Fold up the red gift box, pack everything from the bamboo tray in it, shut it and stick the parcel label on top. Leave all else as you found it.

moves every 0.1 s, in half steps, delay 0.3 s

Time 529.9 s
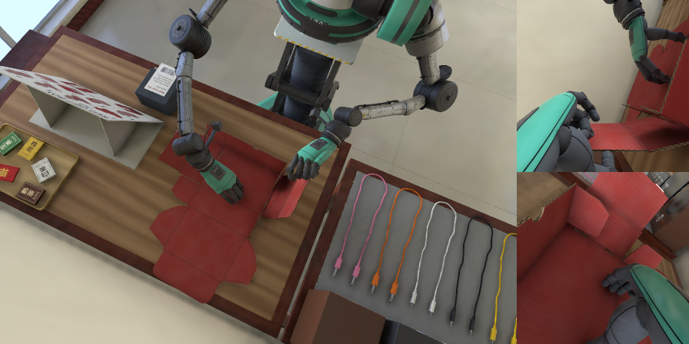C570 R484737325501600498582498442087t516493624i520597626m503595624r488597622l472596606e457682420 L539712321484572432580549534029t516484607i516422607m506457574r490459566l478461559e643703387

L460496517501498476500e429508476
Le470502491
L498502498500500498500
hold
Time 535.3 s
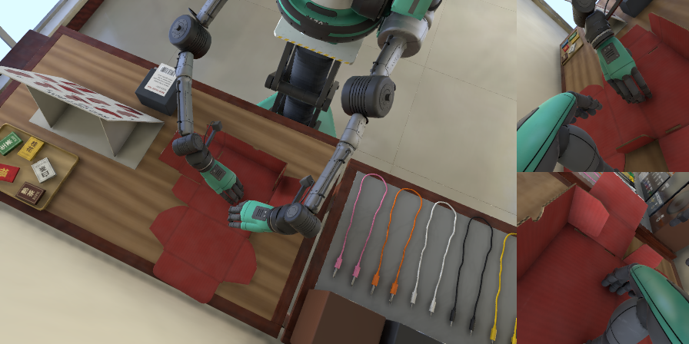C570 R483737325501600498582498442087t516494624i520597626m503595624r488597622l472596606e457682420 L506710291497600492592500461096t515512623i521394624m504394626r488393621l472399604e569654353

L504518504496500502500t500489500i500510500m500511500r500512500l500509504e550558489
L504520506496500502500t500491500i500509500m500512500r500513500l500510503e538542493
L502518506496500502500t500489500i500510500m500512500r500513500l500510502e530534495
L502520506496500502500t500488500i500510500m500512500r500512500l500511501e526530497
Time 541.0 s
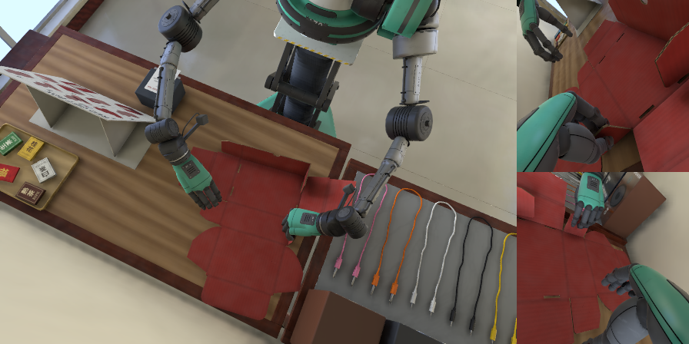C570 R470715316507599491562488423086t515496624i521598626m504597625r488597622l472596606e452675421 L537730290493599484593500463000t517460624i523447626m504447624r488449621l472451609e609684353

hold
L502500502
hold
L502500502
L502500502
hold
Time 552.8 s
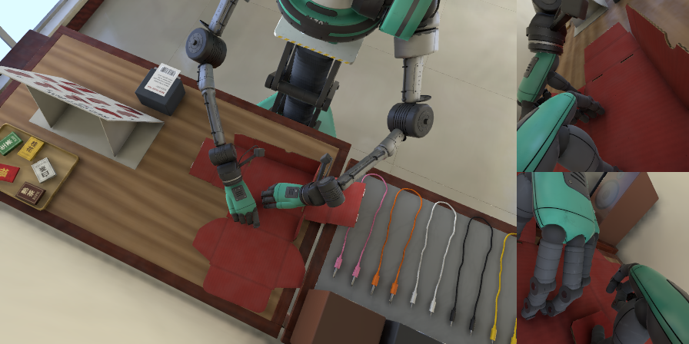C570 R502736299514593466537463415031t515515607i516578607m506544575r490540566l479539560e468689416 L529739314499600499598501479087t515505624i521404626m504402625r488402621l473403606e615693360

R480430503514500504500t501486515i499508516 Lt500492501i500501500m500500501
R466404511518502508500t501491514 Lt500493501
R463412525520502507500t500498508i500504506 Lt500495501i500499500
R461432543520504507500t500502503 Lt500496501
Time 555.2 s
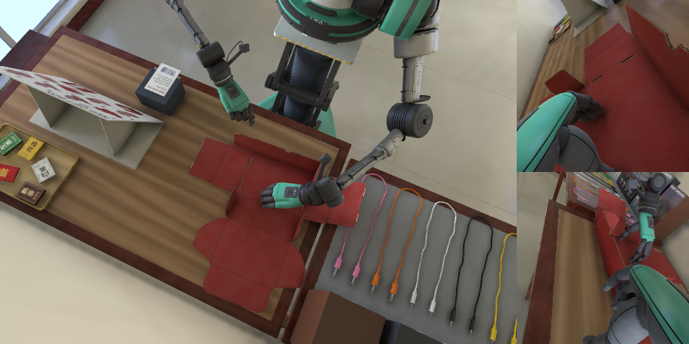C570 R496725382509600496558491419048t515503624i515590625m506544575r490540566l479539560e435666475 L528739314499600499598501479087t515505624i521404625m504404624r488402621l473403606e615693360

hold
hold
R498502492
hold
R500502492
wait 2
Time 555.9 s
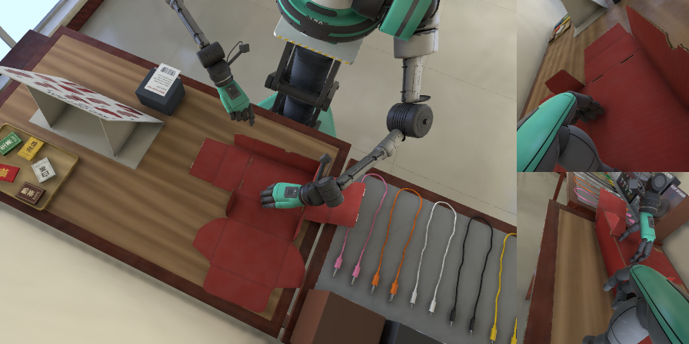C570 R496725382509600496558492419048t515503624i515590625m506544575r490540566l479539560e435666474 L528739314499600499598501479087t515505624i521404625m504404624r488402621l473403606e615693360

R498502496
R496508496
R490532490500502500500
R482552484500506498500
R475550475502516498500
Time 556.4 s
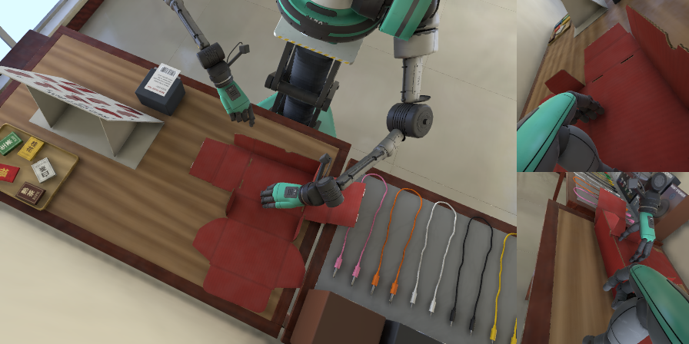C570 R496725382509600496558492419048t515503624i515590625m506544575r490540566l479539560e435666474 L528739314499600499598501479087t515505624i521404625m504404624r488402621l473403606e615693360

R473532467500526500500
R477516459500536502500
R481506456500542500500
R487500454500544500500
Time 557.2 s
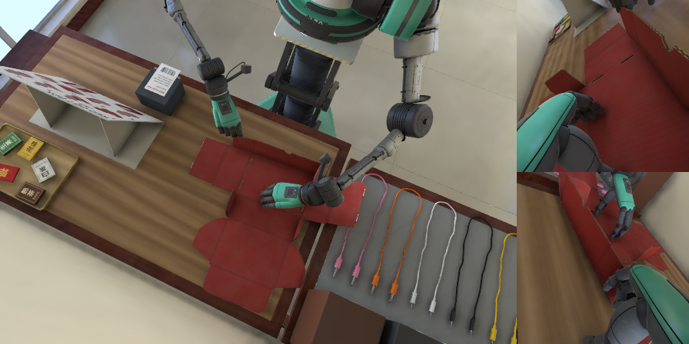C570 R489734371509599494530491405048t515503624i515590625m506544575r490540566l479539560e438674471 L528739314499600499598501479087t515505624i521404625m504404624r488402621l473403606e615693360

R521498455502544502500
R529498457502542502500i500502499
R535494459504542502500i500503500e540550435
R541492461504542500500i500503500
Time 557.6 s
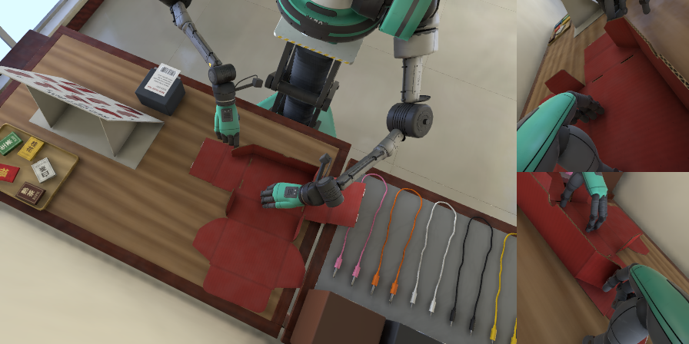C570 R490734364507599492505492400047t515503624i515589625m506544575r490540566l479539560e442683464 L528739314499600499598501479087t515505624i521404625m504404624r488402621l473403606e615693360

R545490463506542500500
R549488467506542502500
R549488471506538502500
R534492481504522502500
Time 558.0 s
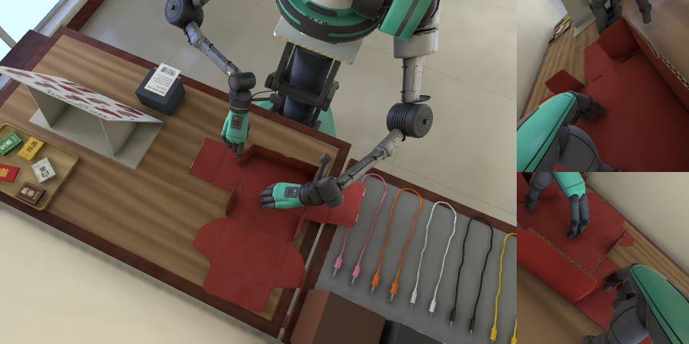C570 R496733356505600492472494404048t515503624i515590625m506544575r490540566l479539560e450694452 L528739314499600499598501479087t515505624i521404625m504404624r488402621l473403606e615693360

hold
R504502496502500500500i500499500
hold
Ri500498500
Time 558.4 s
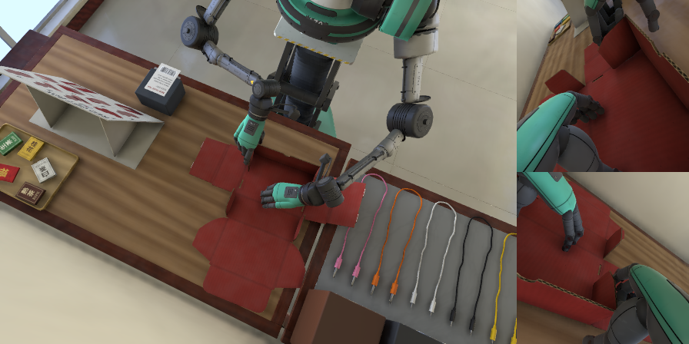C570 R504730351503600494449496414049t515503624i515591625m506544575r490540566l479539560e461700439 L528739314499600499598501479087t515505624i521404625m504404624r488402621l473403606e615693360

R506504494502496502500t501504496i500493491
R510506492504494502500t501509489i501488483
R512506490506492502500t501511483i501490484
R514508490506490502500t500509486i501491491
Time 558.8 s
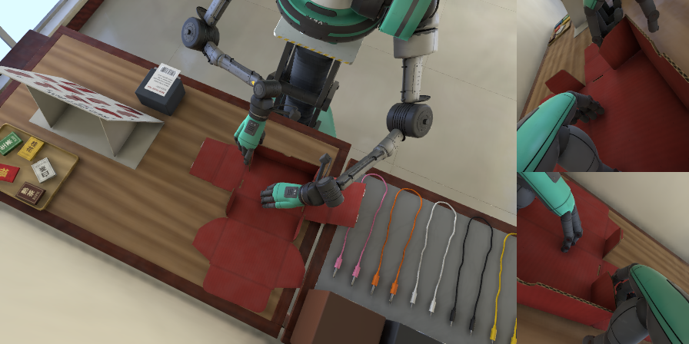C570 R504730351503600494448496415048t515503624i515590625m506544575r490540566l479539560e461700439 L528739314499600499598501479087t515506624i521404625m504404624r488402621l473403606e615693360

R514510490506492504500t500510492i501490498
R512508490506492504500t501510497i502488500
R512506490506492502500t500497501i501488500
R510506490504494502500t502501499i500501499m500499500
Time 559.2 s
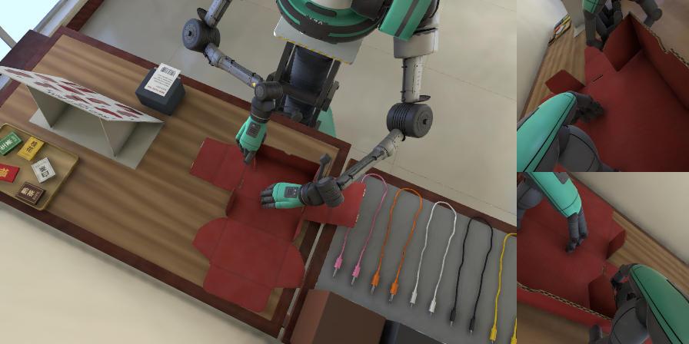C570 R506730350503600496451498413030t516515609i516576608m506544574r490540566l479539560e462700437 L528739314499600499598501479087t515506624i521404625m504404624r488402621l473403606e615693360

R512506492504494502500t502505498i500501498m500499498r500500498l500501498
R510506494t501511497i500499497m500500497r500500497l501500497
R510504496502496500500t502511497i501494497m500500497r500500497l501500497
R510502496500496500500t502509498i501492498m500500497r500500497l501501497
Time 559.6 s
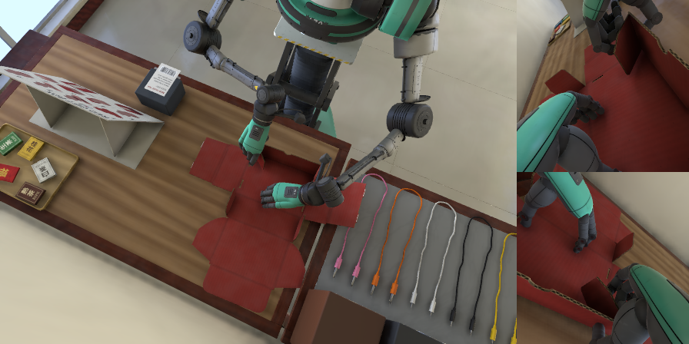C570 R508731348501600499455500411022t515516608i518564608m506544574r490540566l479539560e463700435 L528739314499600499598501479087t515506624i521404625m504404624r488402621l473403606e615693360

R510500496500494500500t503511498i501493499m500500497r500500497l501500498
R510500496t503511497i501494499m500500497l500500498
R512500496500496500500t503512497i500495499m500500497r500500497l500500498
R514500496500496500500t504512496i501496499m500500497r500500497l500500498
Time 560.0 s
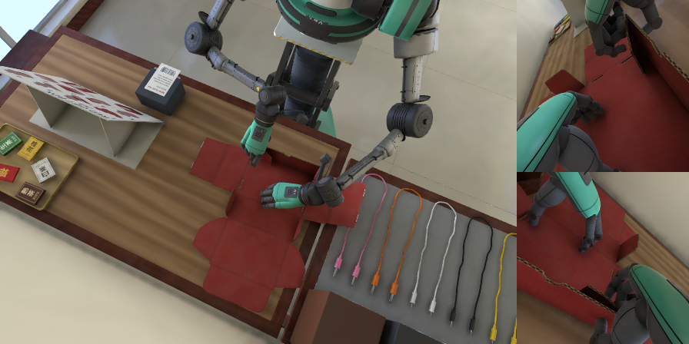C570 R509732349500600500458500409013t515525605i518562604m506544571r490540562l479539556e464700434 L528739314499600499598501479087t515506624i521404625m504404624r488402621l473403606e615693360

R514500494i500498500m500500497r500500497l500501498
R514500494500496502500m500500497r500500497l500501498
R514500494m500500497r500500497
R514500492498496502500t503503499i498506504m500499510r500499503l500499507
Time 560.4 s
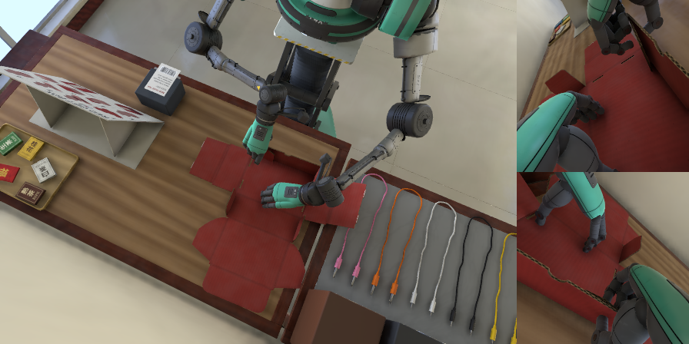C570 R511732349501600501461501408006t514529606i519555603m506544567r490541562l479540554e464700435 L528739314499600499598501479087t513506623i521404625m503405624r488402621l473403606e615693360

R514500492t504503500i499506504m500498511
R514500494500498500500i499505503m500497509r500499504
R512504494500498500500t504503498m500499507r500499504
Rt504504497r500499503
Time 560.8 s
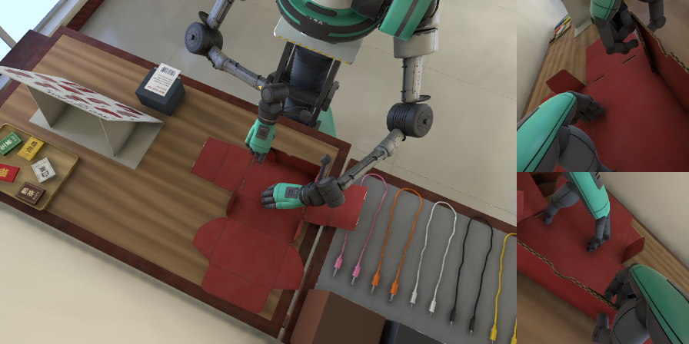C570 R513732350500600501463501407003t515532607i519556605m506545567r490542561l479540553e464700434 L529739314498600499598501479087t511507623i521404625m503405624r488402621l473403606e615693360

Rr500499501
R504504496t503505496m500499503
Rt502506496r500500499
Rt501502496i499504500
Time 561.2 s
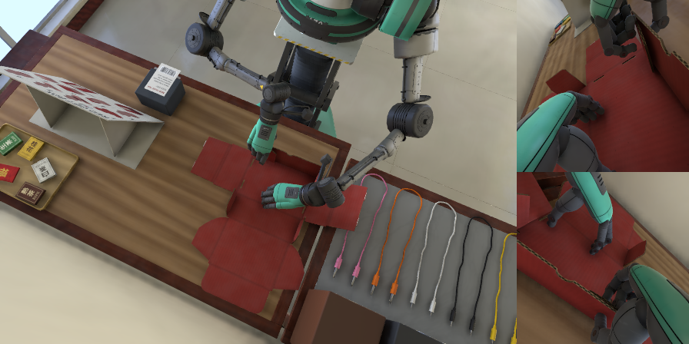C570 R514731350501600500465500407007t517531608i518561608m506544575r490540567l478539560e465701434 L529739314498600499598501479087t511507623i521404625m503405624r488402621l473403606e615693360

R502502492t501496498i499509500m500498502
R502502488t500489498i498514500
R500502486t499481503i498517504e500494488
R498502488t499479510i498517512
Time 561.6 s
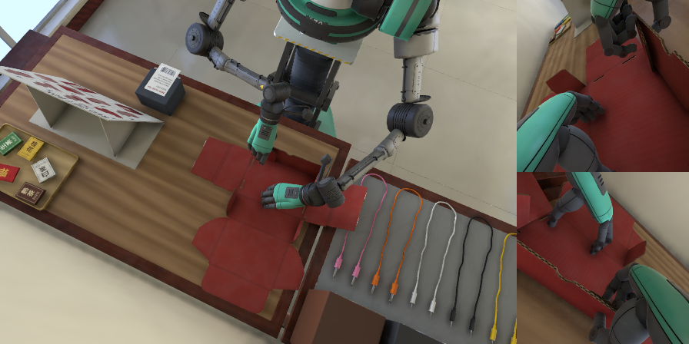C570 R514731350501600500464500407008t518530607i518563608m506544575r490540566l478539560e465701434 L529739314498600499598501479087t511507623i521404625m503405624r488402621l473403606e615693360

R496500490t498482516i499515516
R498500490t499491514
R498500490t498498507
R498500490t498502502
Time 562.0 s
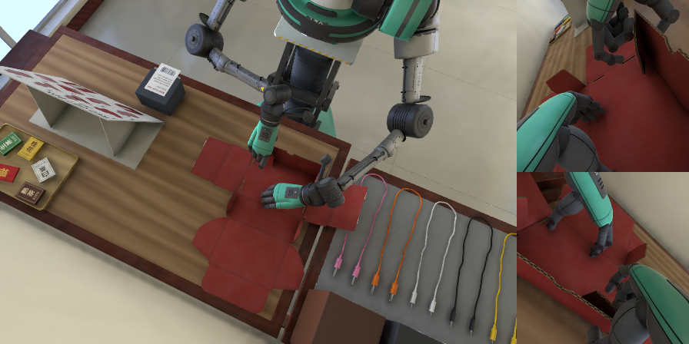C570 R514731348500600500464500407034t518513610i515581613m506542576r490540566l478539560e465700432 L529739314498600499598501479087t511507623i521404625m503405624r488402621l473403606e615693360

R498500490t498501501
R498498490m500501500
R500496490
R500496490t500499500m500501499
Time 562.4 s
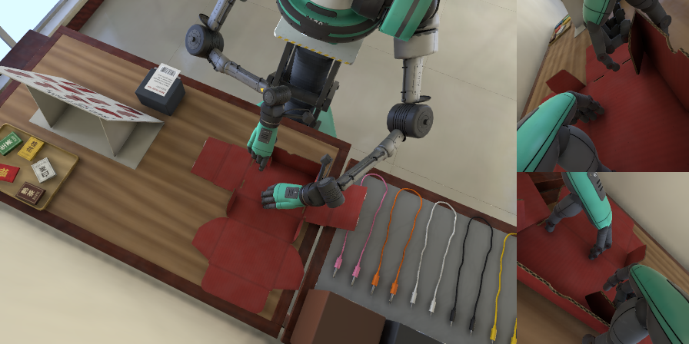C570 R514731346500600500465500406046t515505624i515590625m506542577r490540566l478539560e465699431 L529739314498600499598501479087t511507623i521404625m503405624r488402621l473403606e615693360

R500496488m500500498
R498498488m500500498
R498496490m500501498
R500498492
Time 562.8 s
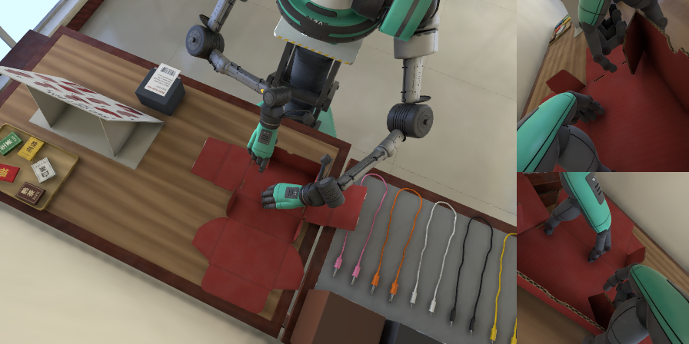C570 R514730345500600500465500406048t515503624i515590625m506543576r490540566l478539560e465699430 L529739314498600499598501479087t511507623i521404625m503405624r488402621l473403606e615693360

hold
Rt501501499m500500499
R498502496
hold
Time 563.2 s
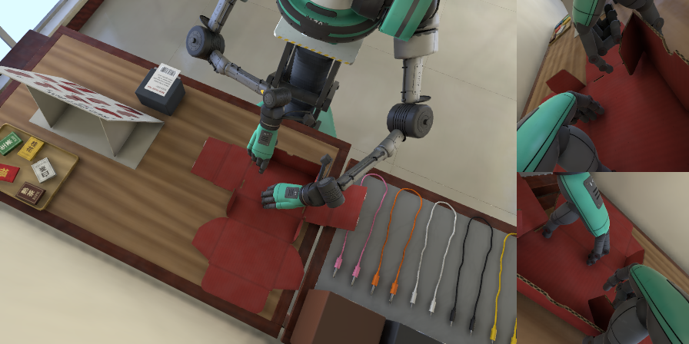C570 R514729344500600500465500407049t515503624i515590625m506544574r490540566l478539560e466699429 L529739314498600499598501479087t511507623i521404625m503405624r488402621l473403606e615693360

Rm500499500
Rt500500501
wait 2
R498502498m500500501
hold
Rt500502500
Rt499502500
R500502498
R496482504500498500500t499500500i500494491
R492450516500494500500i501488483
R479434529500488500500t500504500i500493496m500500499
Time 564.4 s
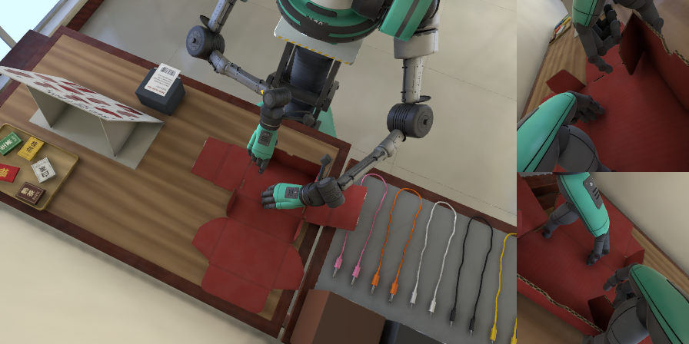C570 R514729344500600500465500406048t515504624i515590625m506544575r490540566l478539560e466699429 L529739314498600499598501479087t511507623i521404625m503405624r488402621l473403606e615693360

R463444539498484500500t501512496i500497504m500500497r500500498l501500498
R441466548496482502500t501520492i500493504r500500497
R427484554496482502500t501519492i501487498m500500497r500500497l501500497e428470586
R419500554496482500500t500493496i500503492m500500502r500500501l500500501e429462602
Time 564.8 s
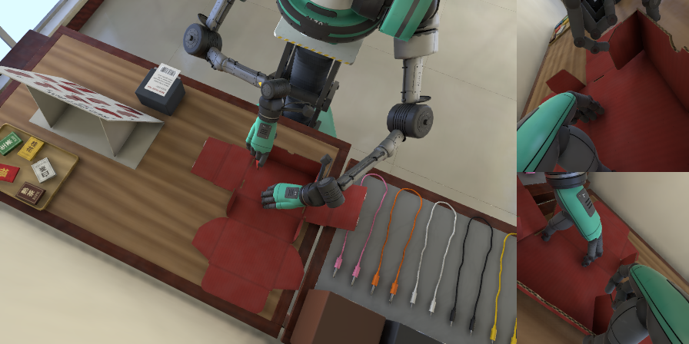C570 R512721347500600499468499405042t515504624i516579613m506544575r490540566l478539560e463697430 L529739314498600499598501479087t511507623i521404625m503405624r488402621l473403606e615693360

R415510550496484500500t499490494i499507493e435454608
R417528540498488500500t500490494i500507493
R419542528500492500500t500500492i500501495r500500501l500500501
R424558514t500503497i500499500
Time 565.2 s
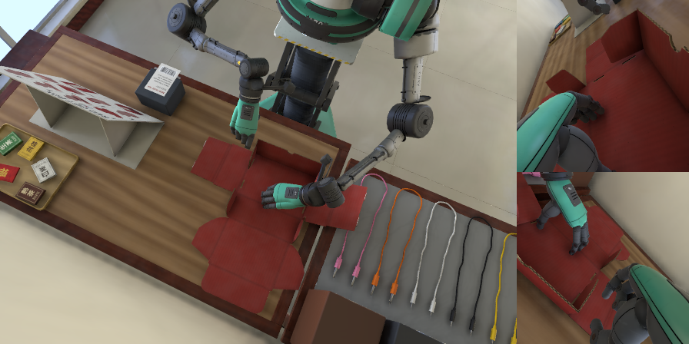C570 R501716356499600496479496402018t516524617i516571617m506544571r490540564l479539557e450691446 L529739314498600499598501479087t511507623i521404625m503405624r488402621l473403606e615693360

R430570502t500508497i501494499m500500498r500500498l500500499
R442576493502502500500t500501500i500499500m500499500r500501500l501500500
R454574491t500504499i501495497m500500498r500500498l500500499
R468568493502502500500t501498498i500503499m500500501r500500501l500500501
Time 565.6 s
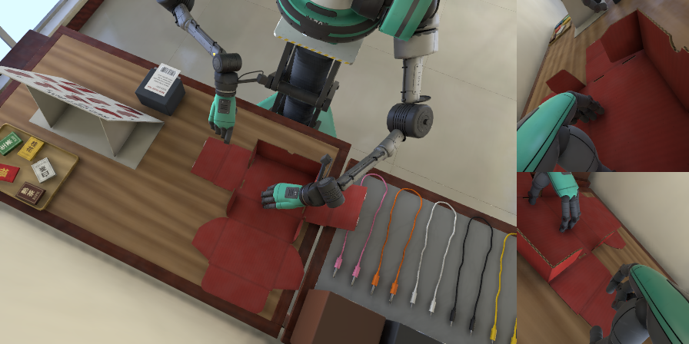C570 R484723364499600494487494401032t516514609i516578608m506544574r490540566l479539559e442684464 L529739314498600499598501479087t511507623i521404625m503405624r488402621l473403606e615693360

R480564493502502500500
R490546494t500498499
R496524496
hold
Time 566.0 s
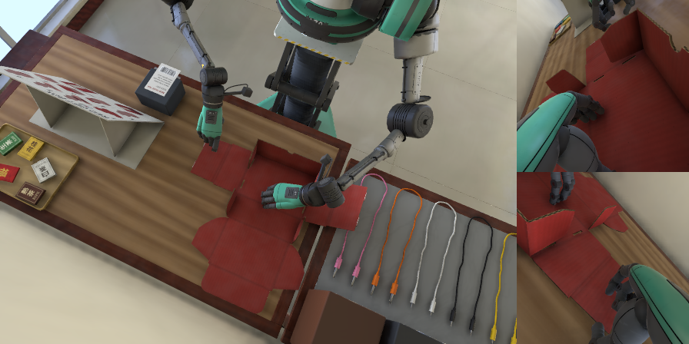C570 R474737363499600496486496401025t516518608i516574607m506543573r490540565l479539559e442684467 L529739314498600499598501479087t511507623i521404625m503405624r488402621l473403606e615693360

hold
R496512494i499501502 L500530502
R496514490t499499500i499502502 L498530502
R494514484
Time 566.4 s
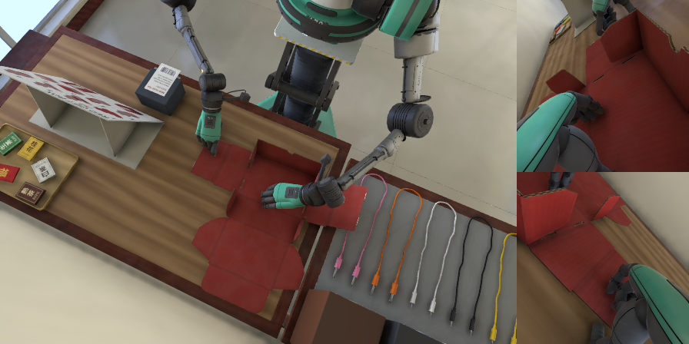C570 R473742363499600495485495401028t516517607i516577606m506544574r490540566l478539560e443686467 L529739314498600499598501479087t511507623i521404625m503405624r488402621l473403606e615693360

R492514482
R489514480i499504502
R490514482i499505502 L500530502
R492510486500500500500
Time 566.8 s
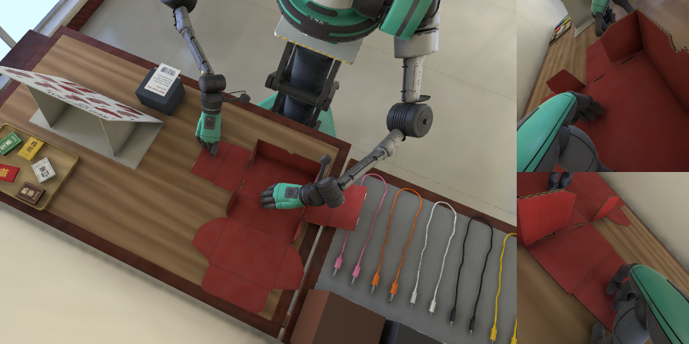C570 R473742361499600495485495401028t515516607i516576607m506544574r490540566l478539560e443686466 L528739314498600499598502479087t511507623i521404625m503406624r488402621l473403606e614693360

R492506490496500500500t500501500
R494502492492500502500i499504502
R496496494486500506500i499503502
R498490494478500509500
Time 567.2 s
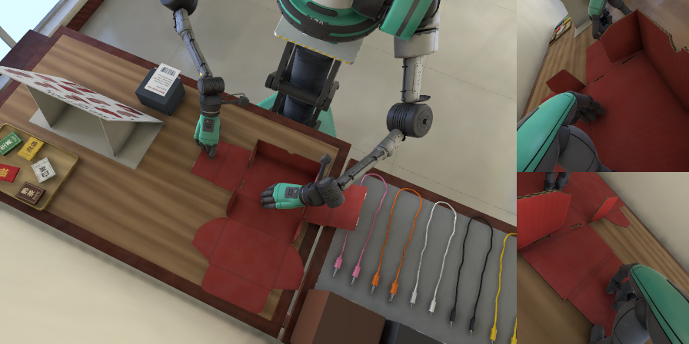C570 R472742360499600495485495401031t516514607i516578607m506544574r490540566l478539560e444687465 L528739314498600499598502479088t512507623i521404625m503406624r488402621l473403606e614693360

R500482496470500511500t500503500i501497500
R502478498466500511500t500506499i501492498m500500498r500500498l500500498e503496536
R504478498464498513500t501510498i502489496m500500497r500500497l501500497
R502480496464498513500t500511498i501490497m500500497
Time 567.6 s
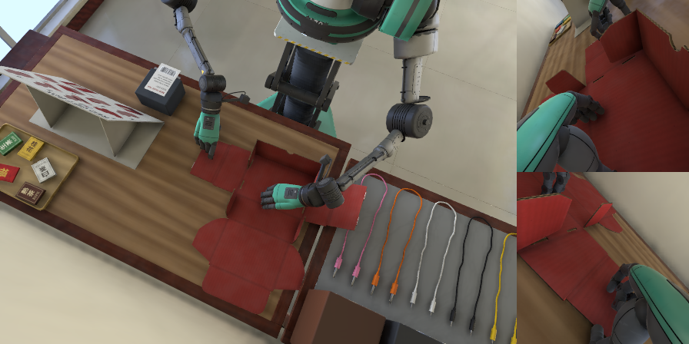C570 R471741359496599487486486402032t516515608i515581609m506544574r490540566l478539560e444687468 L528739314498600499598501479088t513508623i521404625m503406624r488402621l473403606e614693359

R504480496464498511500t500500499i499504500m500500502r500500502l500500502
R504478494464496511500r500500502l500500502
R504480494464496513500r500500502
R504480496464496513500l500500501
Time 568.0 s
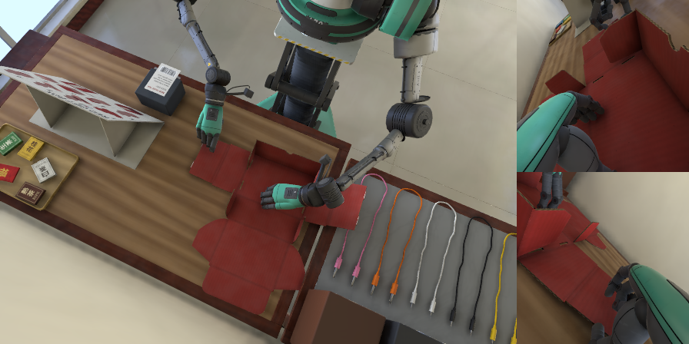C570 R471736359488593464489463408025t516517607i517570606m506544571r490540563l479539557e445687475 L528739314498600499598501479088t513508623i521404625m503406624r488402621l473403606e614693359

R504478496466496513500i500501500
R506476496470496515500t500502499e533526527
R508470492474496517500
R516460484485492520500t500502499
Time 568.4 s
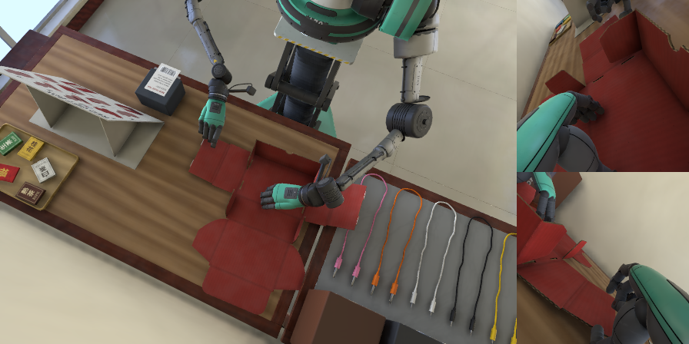C570 R473731359482578441496439421031t516514607i516578607m506544574r490540566l479539559e450691483 L528739314498600499598501479088t513507623i521403625m503406624r488402621l473403606e614693359

R527452479499490524500
R533448475511492528500
R537452475517494528500t500499500
R541458475523496525500
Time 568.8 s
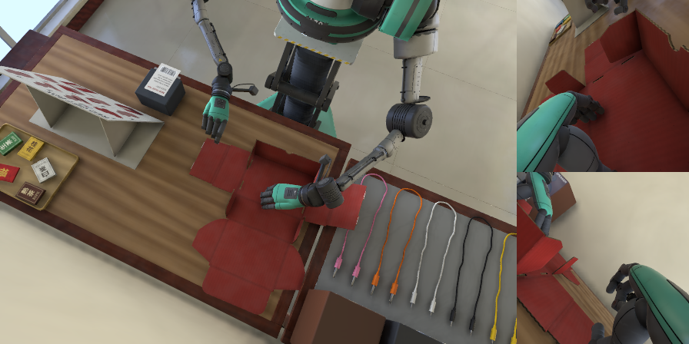C570 R475724357475567430508429430029t516517607i516578607m506544574r490540566l478539560e455694487 L528739314498600499598501479088t513507623i521403625m503406624r488402621l473403606e614693359

R545462475525496523500
R549466473529498523500
R551472473529500525500
R555478471531500525500e521526397
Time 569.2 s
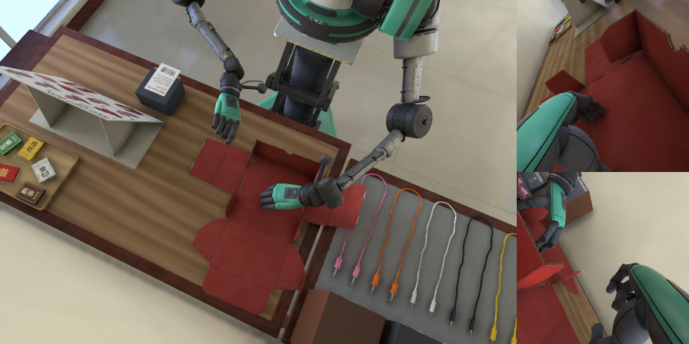C570 R483714353465569437522441423029t516516607i516578607m506544574r490540566l478539560e449692477 L528739314498600499598501479088t513507623i521403625m503406624r488402621l473403606e614693359

R557484471531500525500e533524391
R557488471531502527500e545522387
R555492473529502525500e551518395
R538494481518502516500e536508431
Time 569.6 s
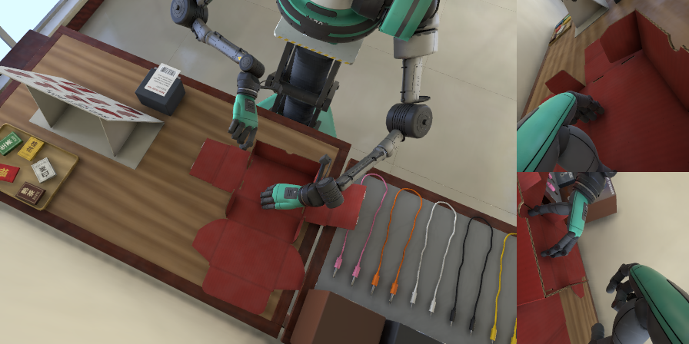C570 R493709349453573451531461413029t516516607i516578607m506544574r490540566l478539560e451697460 L528739314498600499598501479088t513507623i521403625m503406624r488402621l473403606e614693359

hold
R500502498502500500500
hold
hold
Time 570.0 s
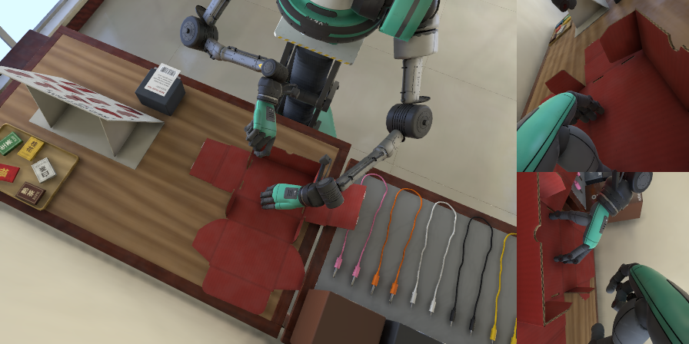C570 R502707345442573463534480408029t516516607i516578607m506544574r490540566l478539560e460700440 L528739314498600499598501479088t513507623i521403625m503406624r488402621l473403606e614693359

R482506502504496486500
R464512509509490474500
R452514513511486466500
R452514513511486464500
